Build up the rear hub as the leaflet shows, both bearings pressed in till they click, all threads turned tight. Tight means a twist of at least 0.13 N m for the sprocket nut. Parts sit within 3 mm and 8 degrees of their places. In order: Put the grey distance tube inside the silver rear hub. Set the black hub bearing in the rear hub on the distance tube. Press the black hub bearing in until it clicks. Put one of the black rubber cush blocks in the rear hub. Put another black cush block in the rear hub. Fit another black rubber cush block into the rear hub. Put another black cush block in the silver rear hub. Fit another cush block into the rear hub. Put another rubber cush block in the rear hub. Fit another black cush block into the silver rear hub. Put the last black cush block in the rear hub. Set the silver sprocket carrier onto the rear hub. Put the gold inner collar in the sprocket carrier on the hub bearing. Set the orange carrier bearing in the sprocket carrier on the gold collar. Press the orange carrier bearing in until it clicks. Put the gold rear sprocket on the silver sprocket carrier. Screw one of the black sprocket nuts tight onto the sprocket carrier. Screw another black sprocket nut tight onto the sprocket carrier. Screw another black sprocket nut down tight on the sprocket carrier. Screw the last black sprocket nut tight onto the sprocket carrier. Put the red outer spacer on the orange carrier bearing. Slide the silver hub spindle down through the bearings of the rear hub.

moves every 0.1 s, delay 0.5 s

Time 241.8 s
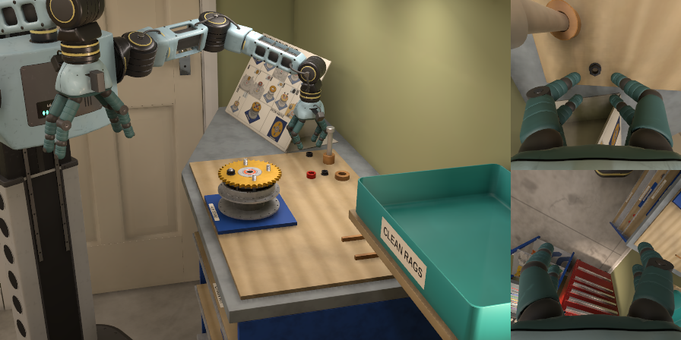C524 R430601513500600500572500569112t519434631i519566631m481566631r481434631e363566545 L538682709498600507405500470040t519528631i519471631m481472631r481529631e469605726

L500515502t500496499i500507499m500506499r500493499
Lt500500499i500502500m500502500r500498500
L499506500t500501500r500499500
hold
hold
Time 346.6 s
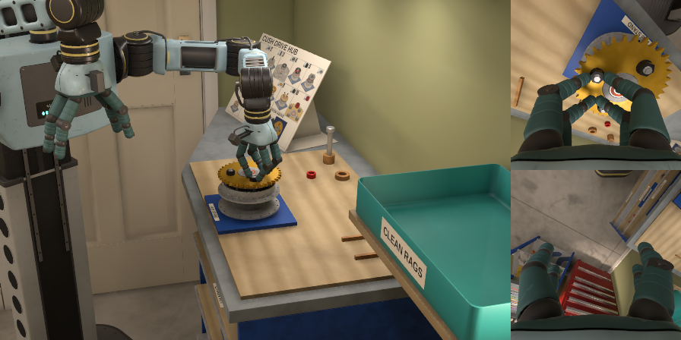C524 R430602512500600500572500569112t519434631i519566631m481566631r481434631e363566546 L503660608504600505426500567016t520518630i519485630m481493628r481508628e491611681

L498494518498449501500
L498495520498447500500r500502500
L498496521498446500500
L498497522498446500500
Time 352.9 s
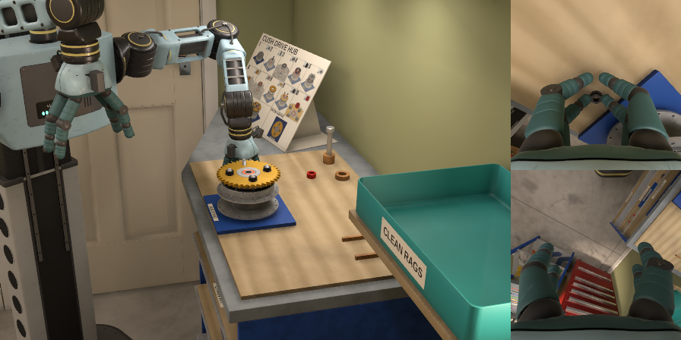C524 R430601513500600500572500569112t519434631i519566631m481566631r481434631e364566546 L492688651504600505580500440003t519511630i519491630m481486631r481515631e475609720

L499499500r500496499
L499493500t500501500i500499501m500506498r500493498
L499483500t500496498i500506497m500512495r500487495
L499464500t500493497i500510495m500516493r500483493
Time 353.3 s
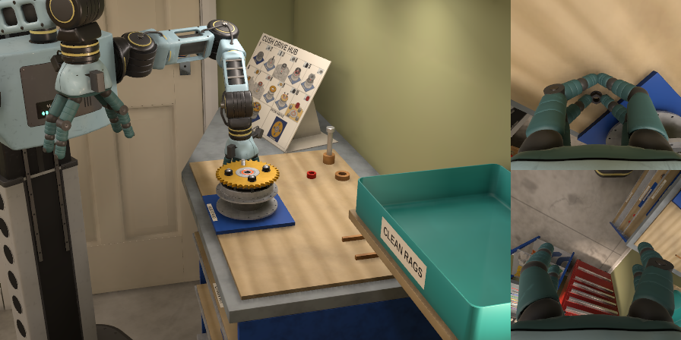C524 R430601513500600500572500569112t519434631i519566631m481566631r481434631e364566546 L492688651504600505580500440000t519508629i519495628m481487631r481515631e475609720

L498448499500497500500
L498440495500485500500t500498499i500504498m500513495r500487495
L498441491500470500500t500504502i500495502m500504499r500496499
L498449486500457500500
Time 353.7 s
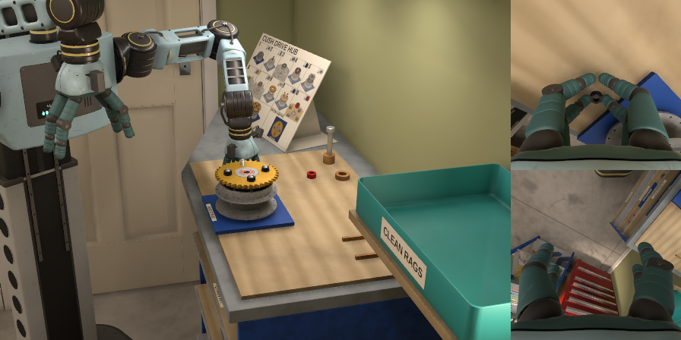C524 R430602512500600500572500569112t519434631i519566631m481566631r481434631e364566546 L492686651504600505580500440001t519510629i519493629m481486631r481515631e475609720

L498459482500450500500
L498468480500447501500t500498499i500503499m500510496r500491496
L497474478500446501500t500493497i500510496m500516493r500485493
L497478477500445501500t500493497r500484493
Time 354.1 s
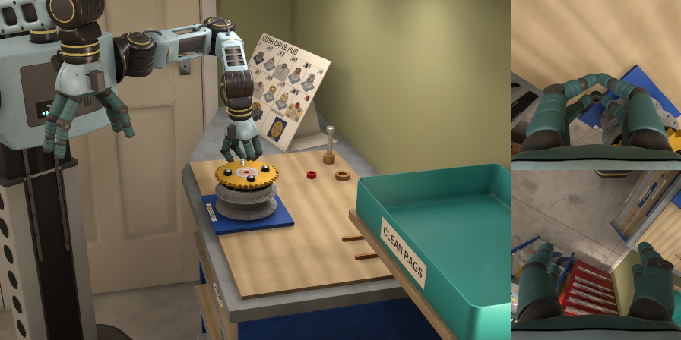C524 R430601513500600500572500569112t519434631i519566631m481566631r481434631e364566546 L492670650504600506587500450000t519509628i519495627m481486631r481515631e474607721

L497480476501445500500m500516493
L498482475501445500500t500501500i500499500m500508497r500493497
L498483474500445500500t500503502i500495502m500504499r500496499
L499484473500446500500e514501475
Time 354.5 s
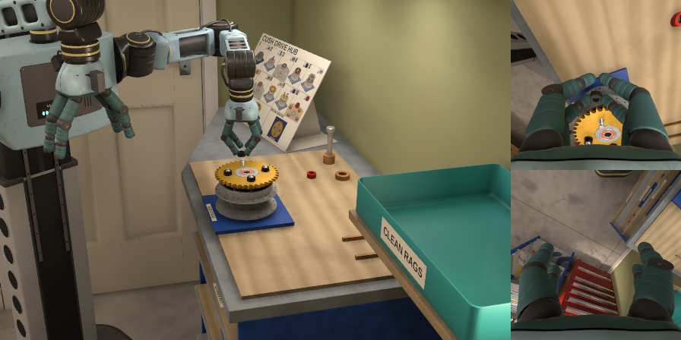C524 R430602512500600500572500569112t519434631i519566631m481566631r481434631e364566546 L492659644500600506600500502000t519509629i519495628m481486631r481514631e478608716

L500486473500447500500t500501501i500498501m500506498r500494498e513498476
L500495478500456500500t500496498i500506497m500513495r500487495e509499481
L500504484500468500500t500493496i500510495m500517493r500484493
L499512491500481500500t500494497m500516493
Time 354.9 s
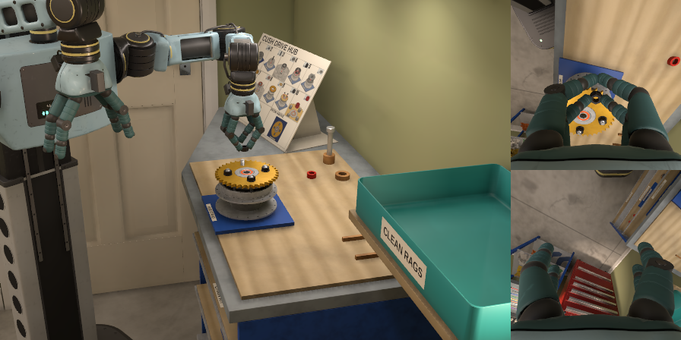C524 R430601513500600500572500569112t519434631i519566631m481566631r481434631e364566546 L491653637496600506582500557000t519510629i519495628m481486631r481515631e483610708

L499515496t500498499i500504499m500513495r500487495
L499513499t500504502i500495502m500504499r500496499
L499508500
hold
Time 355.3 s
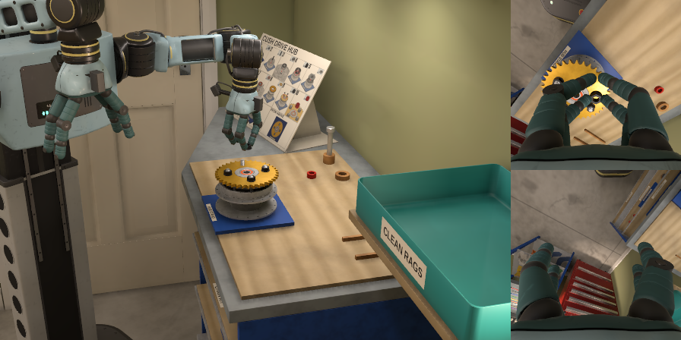C524 R430602512500600500572500569112t519434631i519566631m481566631r481434631e363566546 L491651629493600503545500589000t519508629i519495627m481486631r481515631e486610702

Lt500498499i500502499m500510496r500490496
Lt500493497i500509496m500516493r500484494
Lt500493497i500510495r500484493
Lm500516493
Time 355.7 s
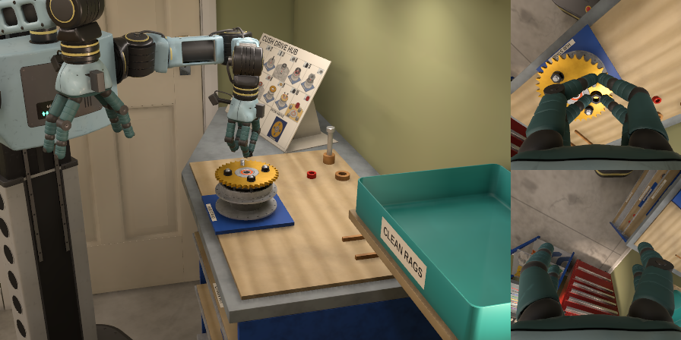C524 R430601513500600500572500569112t519434631i519566631m481566631r481434631e364566546 L492655628493600503537500593001t519511630i519493628m481486631r481515631e486611702

Lt500501501i500499501m500508497r500492497
Lt500504502i500495503m500504499r500496499
Li500495502
Lt499500500i500499500m500508497r500493498
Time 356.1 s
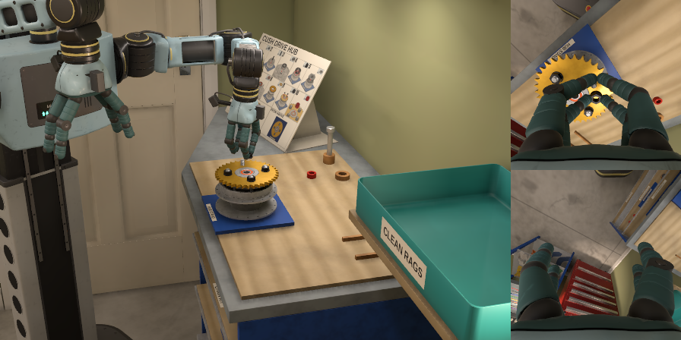C524 R430601512500600500572500569112t519434631i519566631m481566631r481434631e364566546 L492655628493600503537500593000t519508628i519496627m481486631r481514631e486611702

Lt500495497i500507496m500514494r500486494
Lt500493497i500511495m500517493r500484493
Li500509496m500516493r500484493
Lt500499500i500502500m500511496r500489496
Lt500504501i500495502m500504498r500496498
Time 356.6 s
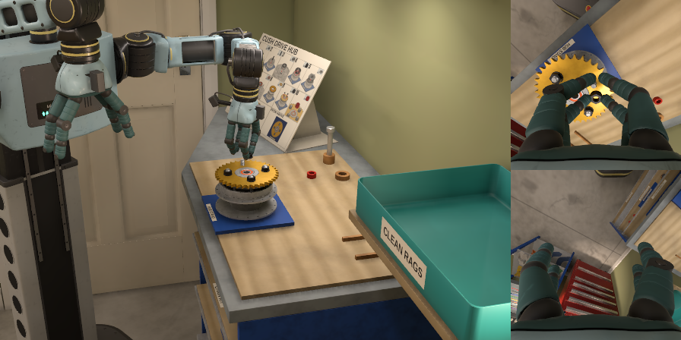C524 R430601512500600500572500569112t519434631i519566631m481566631r481434631e364566546 L492655628493600503537500593003t519511630i519492629m481486631r481515631e486611702

Lr500496499
hold
Lt500498500i500503499m500510497r500490497
Lt500493498i500509496m500515494r500484494
Lt500493497i500510495m500516493r500484493
Lr500484493
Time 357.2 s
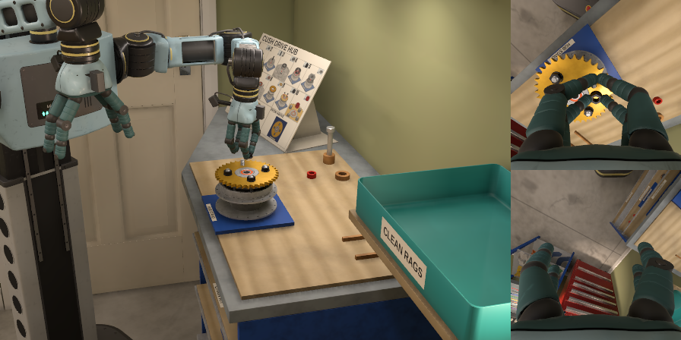C524 R430601512500600500572500569112t519434631i519566631m481566631r481434631e364566546 L492655628493600503537500593000t519510629i519494628m481486631r481515631e486611702

Lt500501500i500499500m500509497r500491497
L496500500t500504502i500495503m500504499r500496499
L494500501
L491501501t500501501i500498501m500506498r500494498
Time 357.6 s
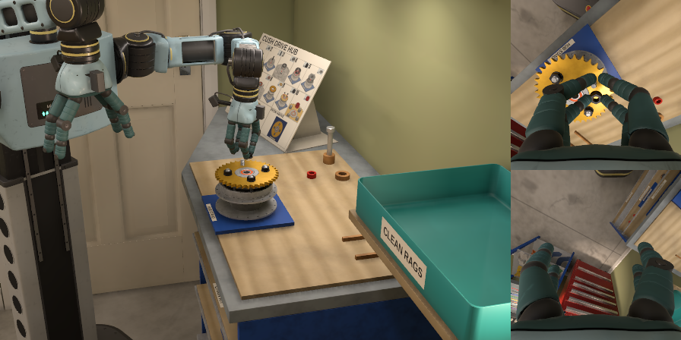C524 R430601512500600500572500569112t519434631i519566631m481566631r481434631e364566546 L492655628493600503537500593000t519508628i519496627m481486631r481514631e486611702

L491501501t500495498i500506497m500513495r500487495
L490501501t500492497i500510495m500517493r500484493
L490501501t500494497r500484493
L492502501t500498499i500504498m500513495r500487495
L495503501t500504501i500495501m500504498r500496498
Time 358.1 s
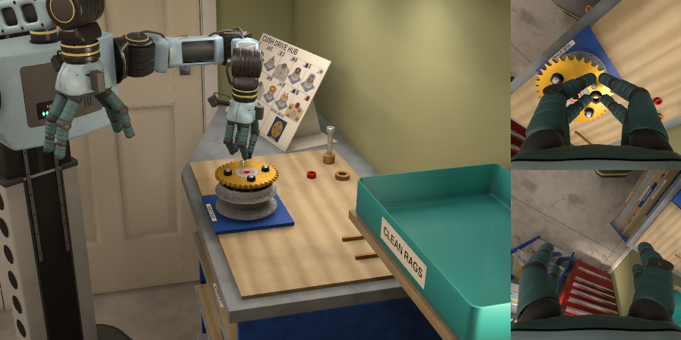C524 R430601512500600500572500569112t519434631i519566631m481566631r481434631e364566546 L491655628493600503537500593003t519511630i519492630m481486631r481515631e486611702

L497506500
L498509500
L499508500t500498499i500503499m500510496r500490496
L499506500t500493497i500510496m500516494r500484494
